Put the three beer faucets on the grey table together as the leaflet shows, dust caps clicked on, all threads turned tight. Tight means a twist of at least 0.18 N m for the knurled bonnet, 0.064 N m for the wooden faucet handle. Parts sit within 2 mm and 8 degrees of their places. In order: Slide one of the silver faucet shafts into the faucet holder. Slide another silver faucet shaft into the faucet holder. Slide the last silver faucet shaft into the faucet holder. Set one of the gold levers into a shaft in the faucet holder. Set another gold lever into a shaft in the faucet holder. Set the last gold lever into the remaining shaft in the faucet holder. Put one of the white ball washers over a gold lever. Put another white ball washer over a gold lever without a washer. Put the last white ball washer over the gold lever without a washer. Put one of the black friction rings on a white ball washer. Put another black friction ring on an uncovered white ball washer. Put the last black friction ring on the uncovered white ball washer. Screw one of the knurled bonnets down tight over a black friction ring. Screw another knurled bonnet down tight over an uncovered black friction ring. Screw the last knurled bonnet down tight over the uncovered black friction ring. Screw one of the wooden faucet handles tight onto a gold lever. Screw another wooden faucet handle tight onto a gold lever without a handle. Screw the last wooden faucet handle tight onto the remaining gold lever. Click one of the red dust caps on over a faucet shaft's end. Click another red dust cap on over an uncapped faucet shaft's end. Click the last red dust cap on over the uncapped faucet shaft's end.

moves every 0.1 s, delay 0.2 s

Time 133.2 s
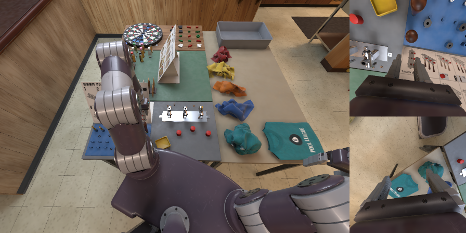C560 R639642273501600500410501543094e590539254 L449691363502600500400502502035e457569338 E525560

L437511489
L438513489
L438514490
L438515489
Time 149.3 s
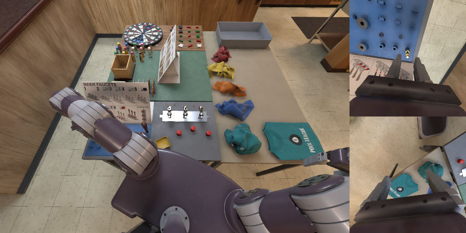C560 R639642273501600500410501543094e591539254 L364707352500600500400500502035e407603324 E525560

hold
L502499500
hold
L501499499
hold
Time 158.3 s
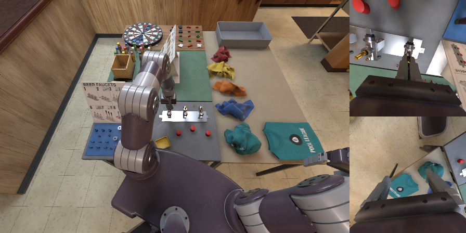C560 R639642273501600500410501543094e590539253 L491701380500600500400500501008e484583347 E525560

hold
L500499499
hold
hold
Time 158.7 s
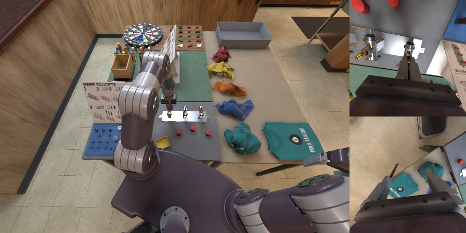C560 R639642273501600500410501543094e590539254 L491702381500600500400500501008e484583347 E525560

hold
hold
hold
L500499499500500499520
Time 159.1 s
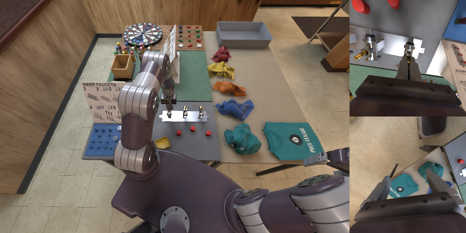C560 R639642273501600500410501543094e590539253 L491702380500600500400500501008e484583347 E525560

hold
hold
L499500500500500500500
hold
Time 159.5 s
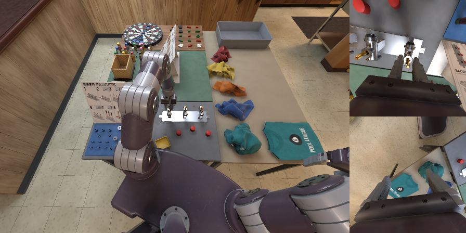C560 R639642273501600500410501543094e590539253 L491702380500600500400500501028e484583347 E525560

L499499499
hold
hold
L499487497
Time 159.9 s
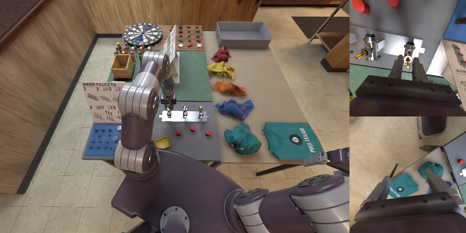C560 R639642273501600500410501543094e590539253 L491702380500600500400500501028e484583347 E525560

L497476493500500500507
L486475485
L473479477
L460487469
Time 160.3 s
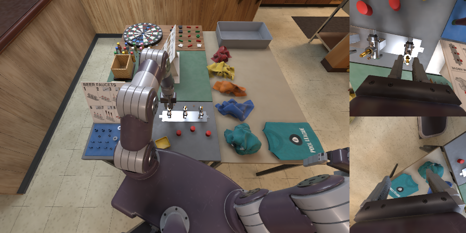C560 R639642273501600500410501543094e590539253 L490696379500600500400500501035e483578344 E525560

L451495464
L447499462
L447500461
L448500461
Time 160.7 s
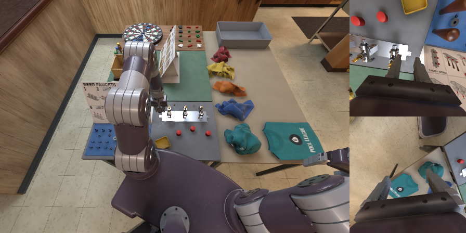C560 R639642273501600500410501543094e590539254 L475690367501600501400501501035e473569339 E525560

L448501461
L447504461
L447507462500501502500
L449513462
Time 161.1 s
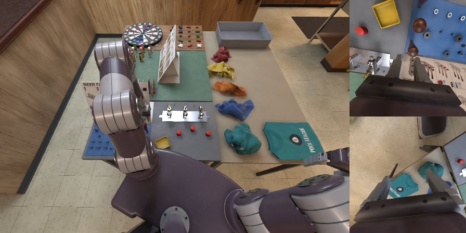C560 R639642273501600500410501543094e590539254 L452691351501600500400501501035e456566333 E525560

Re501500500 L451520462499500501500e459518479
Re500499500 L453528465e463528474
Re500499500 L457532468e468534473
Re501500500 L462533470e470533477
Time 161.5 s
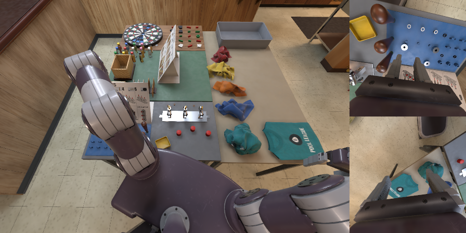C560 R639642273501600500410501543094e591539254 L431697335501600500400501502035e438571325 E525560

L467530474
L474524479
L481518484
L488512489
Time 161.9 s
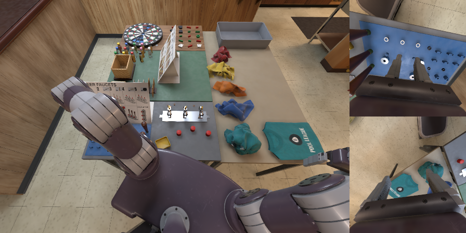C560 R639642273501600500410501543094e591538254 L415710324501600500400501502035e425585315 E525560

L493507493
hold
L499500499500500501500
hold
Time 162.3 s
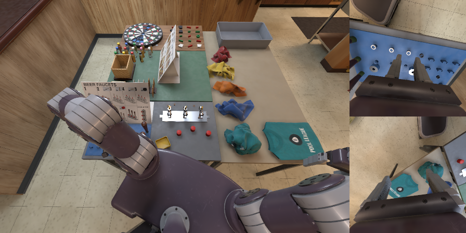C560 R639642273501600500410501543094e591538254 L409716319501600500400501502035e420591312 E525560

hold
hold
hold
hold
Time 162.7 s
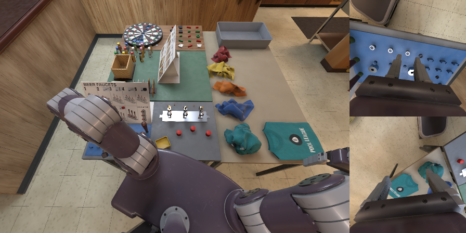C560 R639642273501600500410501543094e591538254 L409717319500600500400500502035e420591312 E525560

L501500500
hold
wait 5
L500508499500500500489
Re500500500 L500516498e501517499
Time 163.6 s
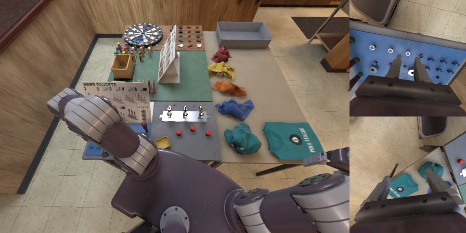C560 R639642273501600500410501543094e591538254 L409717319500600500400500502035e420591312 E525560

Re500500500 L500519499e502519499
Re500500501 L500517499e502518499
L500513499e501514500
Re499501500 L500507499e503509499
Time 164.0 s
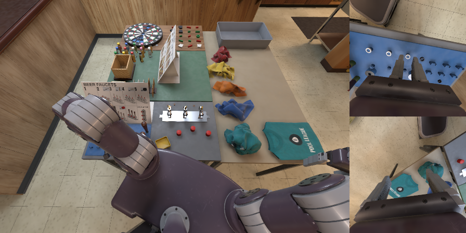C560 R639642273501600500410501543094e591538254 L409723319500600500400500502024e420597312 E525560

L500503499
hold
hold
L500499500500500500486
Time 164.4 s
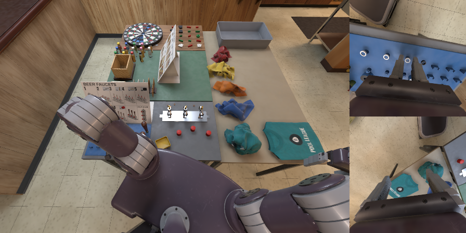C560 R639641273501600500410501543094e591538254 L409726318500600500400500502024e421601311 E525560

hold
hold
hold
L501499499500500500496
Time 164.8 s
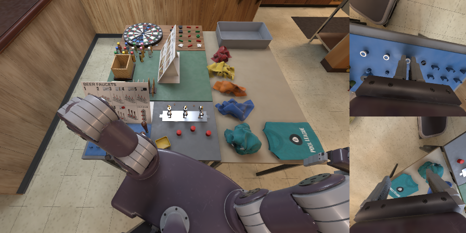C560 R639641273501600500410501543094e591538254 L409726318500600500400500502013e420601311 E525560

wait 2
L500500500
hold
L500498500
L501488500
L505477502
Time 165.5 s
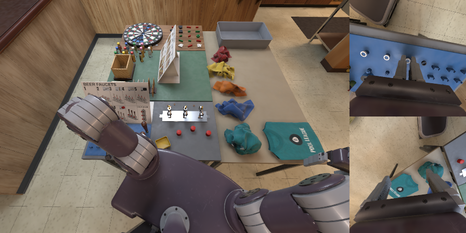C560 R639641273501600500410501543094e591538254 L409726318500600500400500502013e420601311 E525560

L516469507
L526464512499501500500
L533459515499503500500
L538456518500503499500
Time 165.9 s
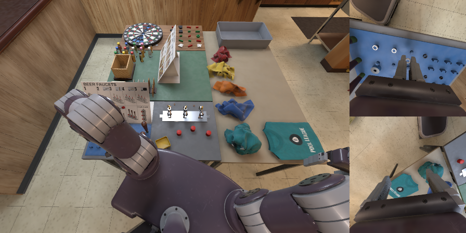C560 R639641273501600500410501543094e591538254 L413716321499600500400499502013e424592312 E525560

L542459519500502498500
L544463520500502498500
L549472522500503498500
L553481524500503498500
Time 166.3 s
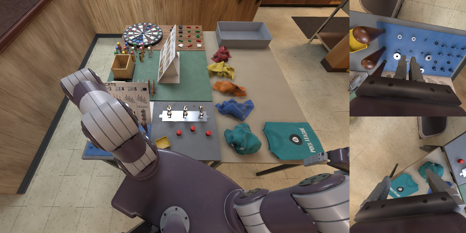C560 R639641273501600500410501543094e590538254 L429697329499600500400499506013e439574315 E525560

Re500499500 L556489527e540492509
L557494527500502498500
L558498527500503498500
L558499526501503498500
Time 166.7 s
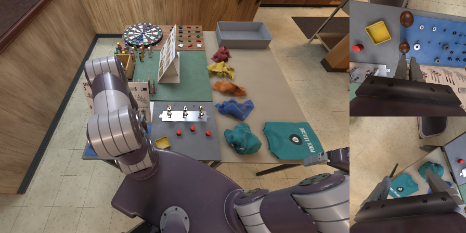C560 R639642273501600500410501543094e591538254 L452690340498600499400498509013e457567319 E525560

L557499525501503498500
L556500526
L557500526500502498500
L557500526500503498500
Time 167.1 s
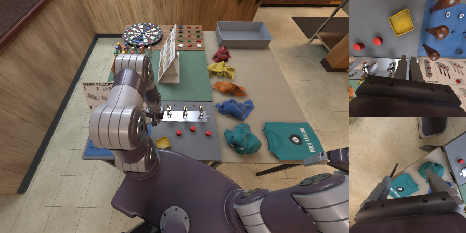C560 R639642273501600500410501543094e590538254 L476690351498600500401498514013e473568324 E525560

L556500526500503498500
L556500525
L556500526502502498500
L555500526505502498500
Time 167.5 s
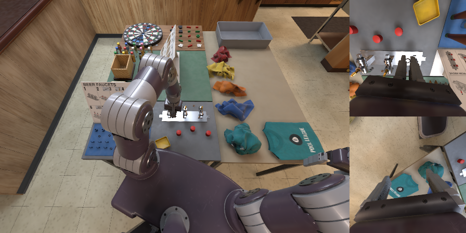C560 R639642273501600500410501543094e590538254 L501690363498600499402498517013e487573329 E525560

L550500524508501497500
L545499523510500497500
L535499519510500497500
L527499515508500497500
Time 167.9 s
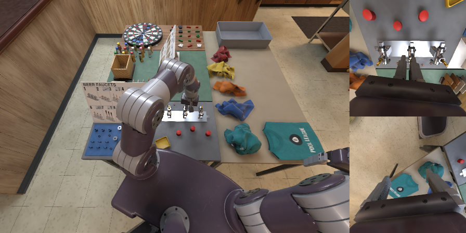C560 R639642273501600500410501543094e590538253 L523691374500600507402499519013e499579331 E525560

L518499510506500498500
L510499506
L504499502502500499500
hold
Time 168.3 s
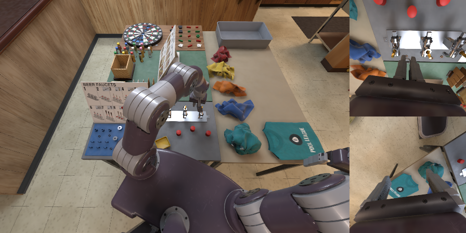C560 R639642273501600500410501543094e590538254 L534691380502598517402499519013e505583331 E525560

hold
L499499500
hold
hold
hold
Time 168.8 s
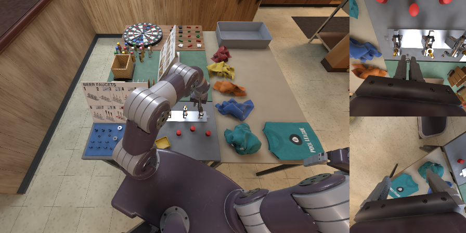C560 R639642273501600500410501543094e590538254 L535691380503598519402500519013e506583331 E525560

hold
hold
hold
L497499499
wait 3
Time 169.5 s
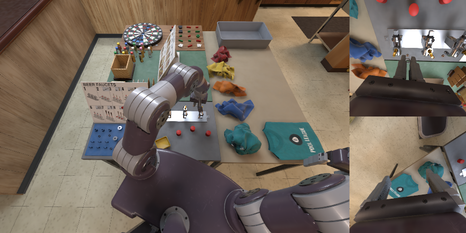C560 R639642273501600500410501543094e590538254 L535691380503598518402500519013e506583331 E525560

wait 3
L508500499
L517501498
L520502498
L519502499500501499500
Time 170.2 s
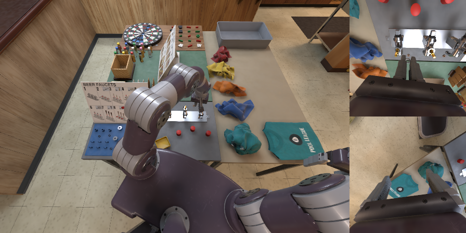C560 R639642273501600500410501543094e590538254 L538691380503598519402499519013e507584331 E525560

L512504498
L505505499
L501503499
hold
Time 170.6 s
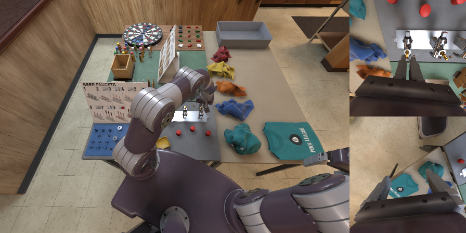C560 R639642273501600500410501543094e590538254 L544693379503598518402500520013e510587330 E525560

hold
hold
L498501500
L498503500
L499504500
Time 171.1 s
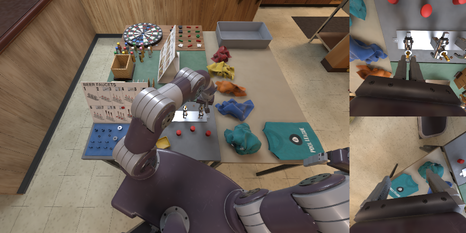C560 R639642273501600500410501543094e590538254 L545693379504598518402500520013e511588330 E525560

L499505500501500500500
L498505499
L498505498
L499505499
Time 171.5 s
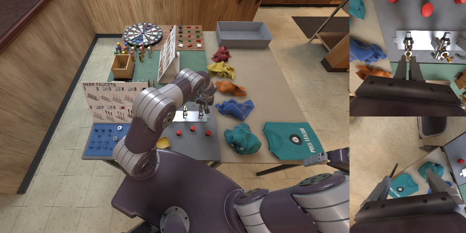C560 R639642273501600500410501543094e590538253 L545695380504598519402500520013e512590331 E525560

L499505499
L499504500
L498503500498500500500
L498503500496500500500
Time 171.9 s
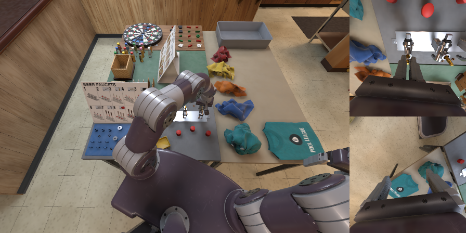C560 R639642273501600500410501543094e590538254 L545698379503598519402500520013e512591331 E525560

L499503500495500500500
L499504500493500501500
L498504500490500502500
L498504500489500502500
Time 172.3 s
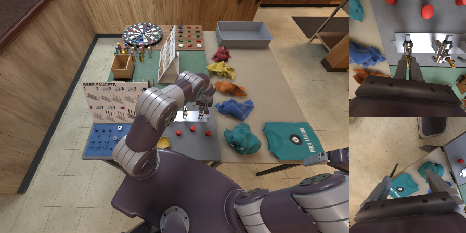C560 R639642273501600500410501543094e590538254 L545700380503599514402500520013e512594333 E525560

L499505499493500501500
L499505499
L499503499
hold
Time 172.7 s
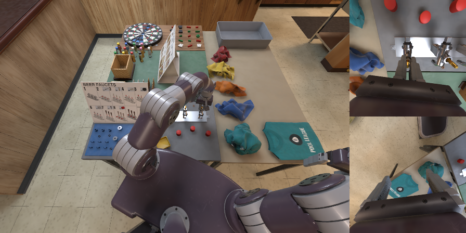C560 R639642273501600500410501543094e590538253 L545702379500600500402500520013e513599337 E525560

hold
hold
L499499500
hold
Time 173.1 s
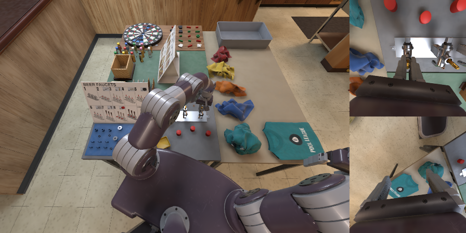C560 R639642273501600500410501543094e590538254 L545703380500600501402500520013e513600337 E525560

hold
hold
hold
L499499499500500500513
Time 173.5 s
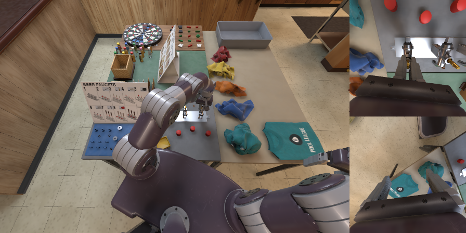C560 R639642273501600500410501543094e590538253 L545703380500600500402500520013e513600337 E525560

hold
hold
hold
hold
hold
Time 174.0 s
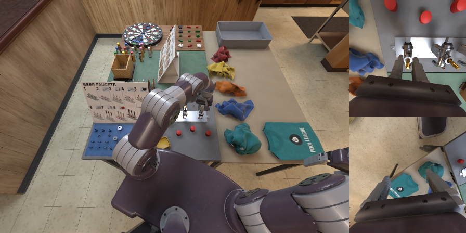C560 R639642273501600500410501543094e590538253 L545703380500600500402500520026e513600337 E525560

L498488496
L496477493500500500509
L489472488
L479472483500499500500
L463482478499498500500
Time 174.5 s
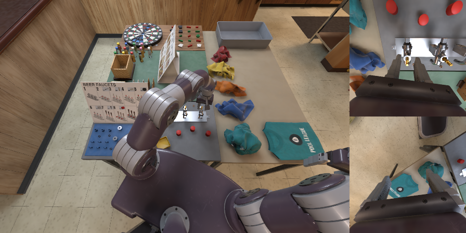C560 R639642273501600500410501543094e590538253 L544696378500600501402500520035e512595336 E525560

L449494475499498500500
L442499473499498501500
L440500472499498501500
L440500472499498501500
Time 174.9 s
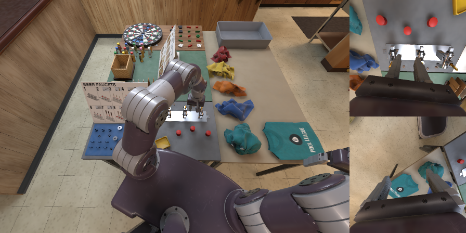C560 R639642273501600500410501543094e590538254 L527690368501600501402501517035e504580331 E525560

L440500472500498501500
L440500471500498501500
L440500471499497501500
L441500472499497501500
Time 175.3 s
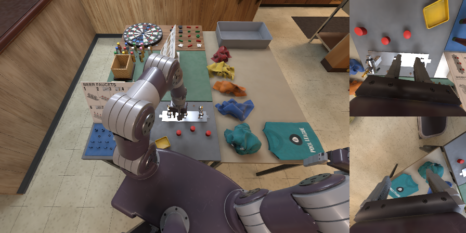C560 R639642273501600500410501543094e590538254 L502690356501600501401501515035e491572327 E525560

L440500472
L440500471500498501500
L440500471500497502500
L440501471499497502500e462497488
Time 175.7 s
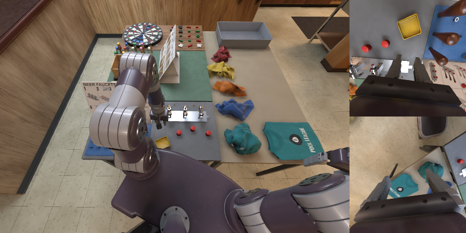C560 R639642273501600500410501543094e591538254 L477690345501600500401501511035e476567323 E525560

L440502471e461499486
L440503470499498501500e459502484
Re499499500 L441506471499498502500e460506484
Re500498500 L444517473499498502500e459516488
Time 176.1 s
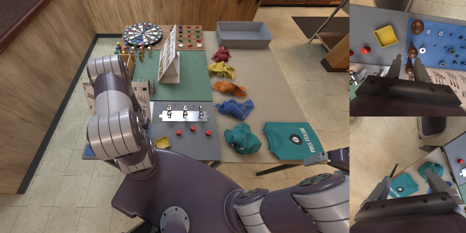C560 R639641273501600500410501543094e590538254 L452691333501600500400501508035e459565318 E525560

Re501499501 L450529475499498501500e460527491
Re500499500 L461536481e470536490
Re500500501 L472539486500498502500e478538493
L481535489
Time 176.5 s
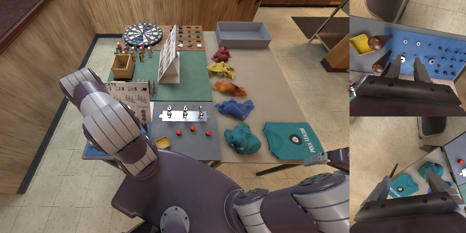C560 R639642273501600500410501543094e591538254 L430701322502600500400502504035e440573314 E525560

L487528492
L490518495500499501500
L494510497
L497504498
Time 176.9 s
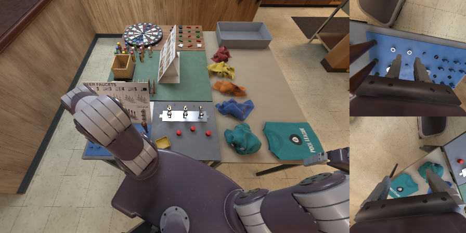C560 R639642273501600500410501543094e591538254 L423715319501600499400501503035e431587312 E525560

hold
hold
hold
hold
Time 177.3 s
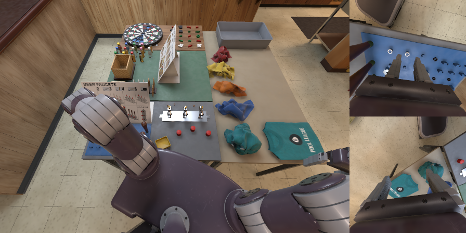C560 R639642273501600500410501543094e591538254 L422717318500600499400500502035e430590312 E525560

hold
L500500500
L501500500
L501499500
hold
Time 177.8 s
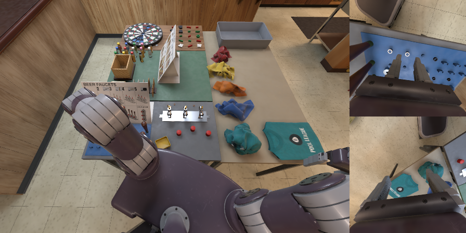C560 R639642273501600500410501543094e591538254 L422717318500600499400500502035e431590312 E525560

hold
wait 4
L500508500501500500489e493507506
L500516500e487514510
L500519499e486518511
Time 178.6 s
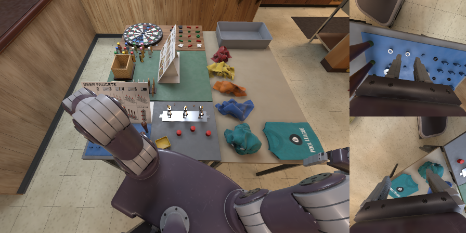C560 R639642273501600500410501543094e591538254 L422717318500600499400500502035e431590312 E525560

L500518499e489517509
L500513499
L501508499
hold
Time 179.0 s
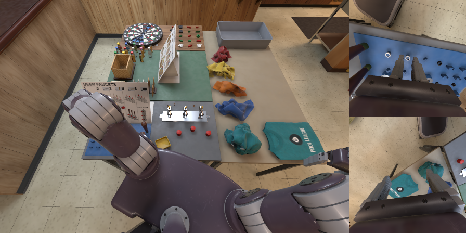C560 R639641273501600500410501543094e591538254 L422724318500600500400500502024e425597316 E525560

hold
hold
L500500500500500500485
hold
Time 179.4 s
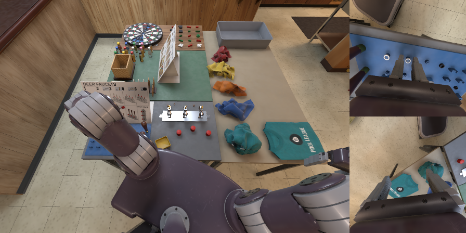C560 R639641273501600500410501543094e591538254 L422726318500600500400500502024e425599316 E525560

hold
L500499499
hold
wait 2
L501489500
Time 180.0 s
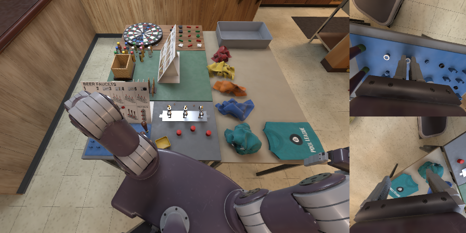C560 R639641273501600500410501543094e591538254 L422726318500600500400500502013e425599316 E525560

L502477501
Re500499500 L508466505500501500500e507466505
Re500498500 L514458509500502500500e511458510
Re501499501 L519451512500503500500e517452512
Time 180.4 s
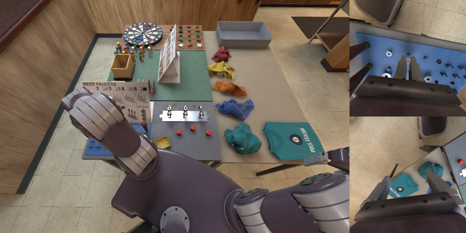C560 R639641273501600500410501543094e591538254 L423719319500600500400500502013e426594316 E525560

Re501500499 L523449515500503499500e521450514
Re499500500 L530455521500503499500e526455520
Re500501500 L537465526500503499500e533465524
Re499500500 L544478531500504498500e539478527
